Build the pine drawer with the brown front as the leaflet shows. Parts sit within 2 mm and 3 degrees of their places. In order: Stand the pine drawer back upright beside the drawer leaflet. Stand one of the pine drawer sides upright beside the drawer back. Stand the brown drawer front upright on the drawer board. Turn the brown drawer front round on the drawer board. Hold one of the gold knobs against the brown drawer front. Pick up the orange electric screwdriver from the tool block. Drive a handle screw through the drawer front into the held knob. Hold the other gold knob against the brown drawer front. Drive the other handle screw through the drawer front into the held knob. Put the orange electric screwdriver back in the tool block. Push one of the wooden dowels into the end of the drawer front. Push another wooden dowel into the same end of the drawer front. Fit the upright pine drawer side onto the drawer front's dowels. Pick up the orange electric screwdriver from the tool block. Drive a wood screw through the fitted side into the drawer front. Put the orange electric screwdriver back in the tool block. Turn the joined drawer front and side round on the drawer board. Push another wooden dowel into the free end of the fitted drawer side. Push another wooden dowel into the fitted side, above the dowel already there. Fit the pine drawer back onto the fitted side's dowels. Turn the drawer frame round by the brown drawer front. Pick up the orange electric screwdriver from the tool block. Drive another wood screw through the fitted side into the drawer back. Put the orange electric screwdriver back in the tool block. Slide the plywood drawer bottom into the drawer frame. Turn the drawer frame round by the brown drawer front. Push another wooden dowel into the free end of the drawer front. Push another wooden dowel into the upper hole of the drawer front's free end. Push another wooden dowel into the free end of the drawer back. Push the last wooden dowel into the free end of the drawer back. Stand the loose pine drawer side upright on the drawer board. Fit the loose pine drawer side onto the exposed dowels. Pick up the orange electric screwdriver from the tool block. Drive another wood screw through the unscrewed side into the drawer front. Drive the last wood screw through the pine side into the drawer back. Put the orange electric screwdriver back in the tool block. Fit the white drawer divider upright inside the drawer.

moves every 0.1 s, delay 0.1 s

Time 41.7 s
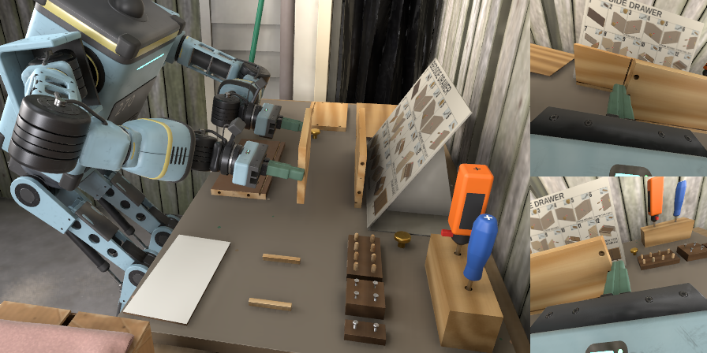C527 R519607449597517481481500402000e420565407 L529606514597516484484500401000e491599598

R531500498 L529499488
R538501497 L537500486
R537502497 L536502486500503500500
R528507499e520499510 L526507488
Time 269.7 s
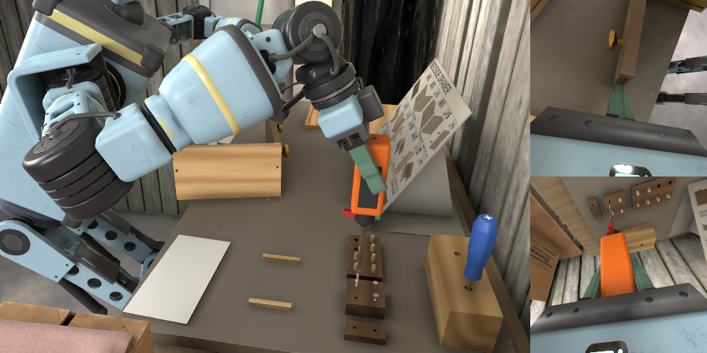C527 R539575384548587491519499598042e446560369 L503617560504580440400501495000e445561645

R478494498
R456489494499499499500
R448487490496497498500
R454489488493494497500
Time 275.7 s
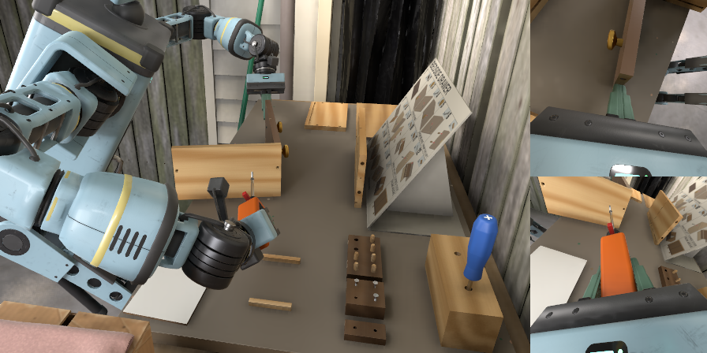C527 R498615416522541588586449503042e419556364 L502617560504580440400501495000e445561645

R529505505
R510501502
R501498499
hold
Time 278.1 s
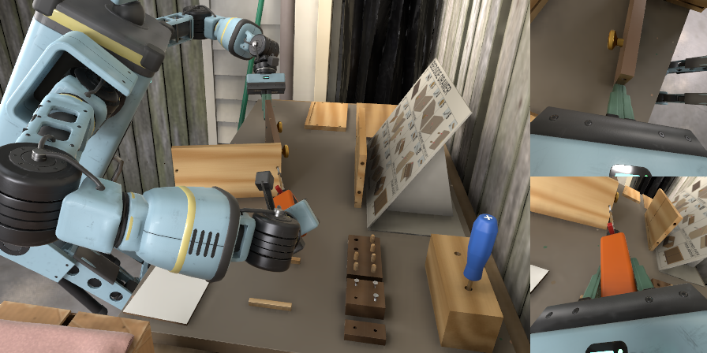C527 R512617428520541589585448505042e432567365 L502617560504580440400501495000e445561645

R500501502
R500501503
R500501503
R500500503
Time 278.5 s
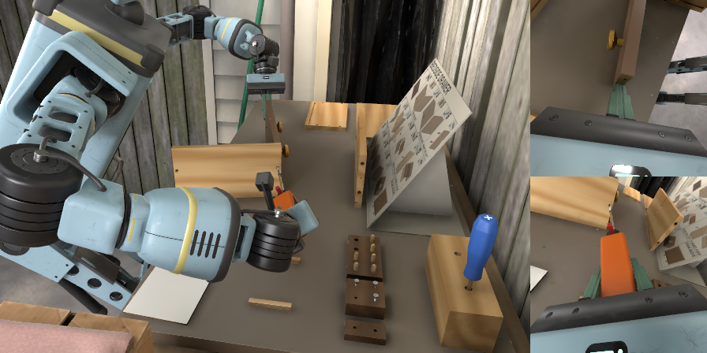C527 R512618429520541589585448505042e432567365 L502617560504580440400501495000e445561645

R500500503
R500500503
R500499503
R500498503
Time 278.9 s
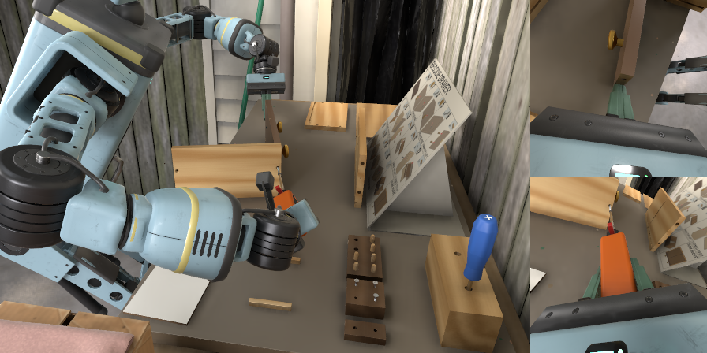C527 R513619430519541589585448505042e433567365 L502617560504580440400501495000e445561645

hold
hold
hold
hold
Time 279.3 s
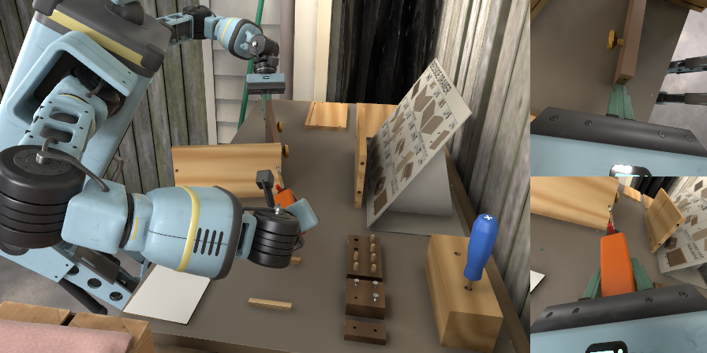C527 R513618431519541589585448505042e433567365 L502617560504580440400501495000e445561645

hold
R499499502
R499499505
R499499508 L500500499
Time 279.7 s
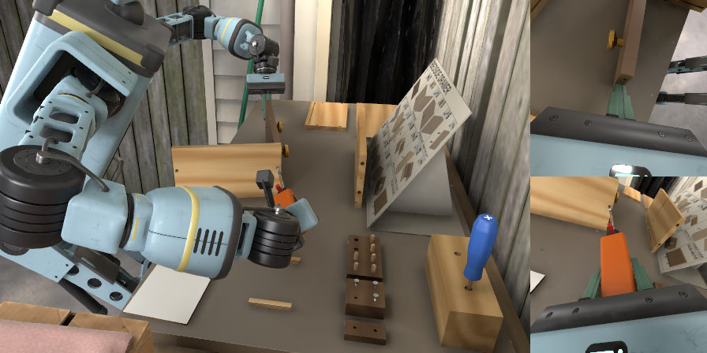C527 R512618431520541589585448505042e433567365 L502617560504580440400501495000e445561645

R499499509501499500500 L500500497499500500500
R499500508 L500499496
R498500508501499500500 L499499494
R498499510 L499499492
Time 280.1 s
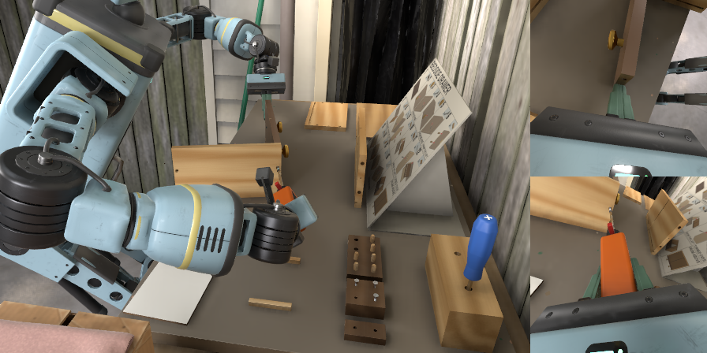C527 R512618434519541589585448505042e433568365 L503617560504580440400501495000e445561645

R497499512501498501500 L499499491498501499500
hold
R498500512
hold
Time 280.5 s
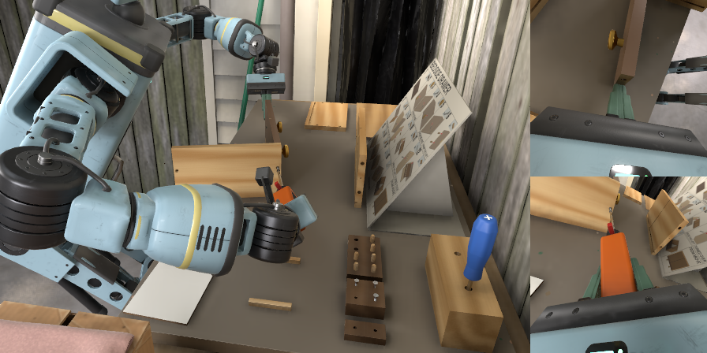C527 R512618434519541589585448506042e433568365 L503617560504580440400501495000e445561645

hold
R497499512
hold
hold
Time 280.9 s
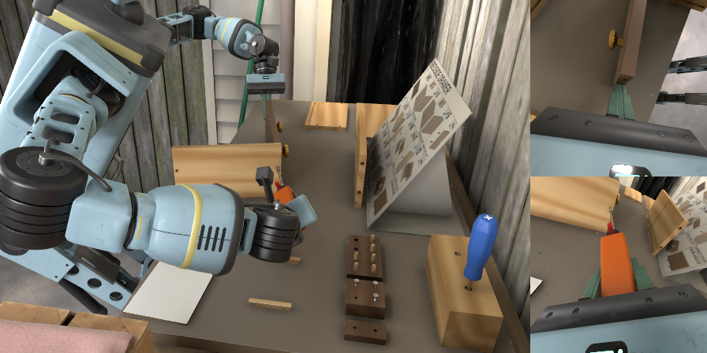C527 R512618434519541589585448506042e433568365 L503617560504580441400501495000e445561645

hold
R498500511
R498500511
hold
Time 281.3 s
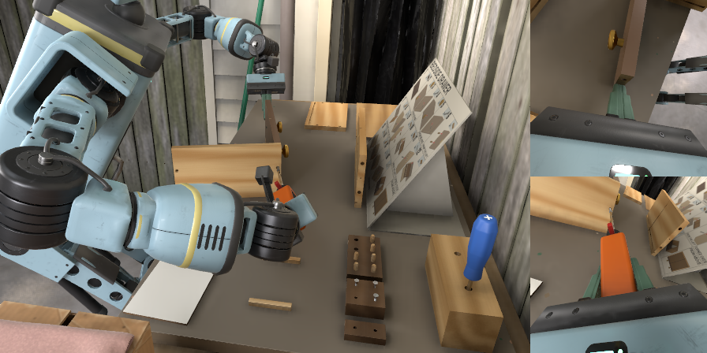C527 R512618435519541589585448506042e433568365 L503617560504580441400501495000e445561645

R497499511
hold
hold
R498500510502499501500
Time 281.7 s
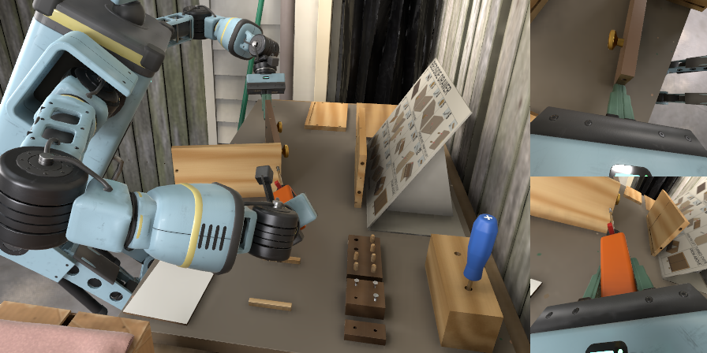C527 R512618435519541589585448506042e433568365 L503617560504580441400501495000e445561645

R498500510
hold
R497499510
hold
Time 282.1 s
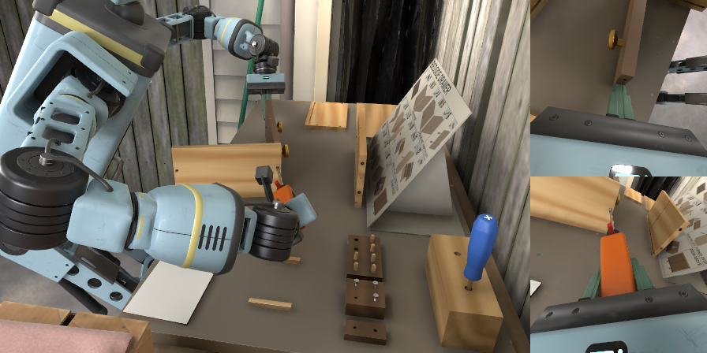C527 R512618435519541589585447506042e434568365 L503617560504580441400501495000e445561645

hold
R498500510
hold
R498499510
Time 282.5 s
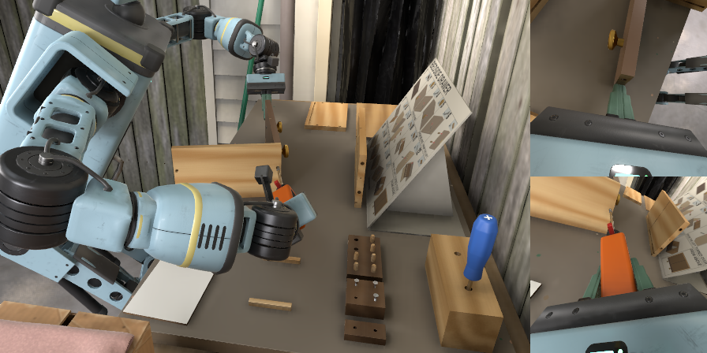C527 R512618435519541589585447505042e433568365 L503617560504580441400501495000e445561645

R497499510
hold
R497500511
hold
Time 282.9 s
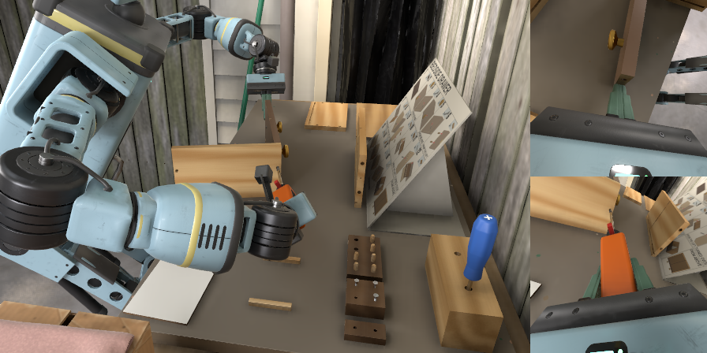C527 R512618436520541589585447505042e433568365 L503617560504580441400501495000e445561645

hold
hold
hold
R498499511
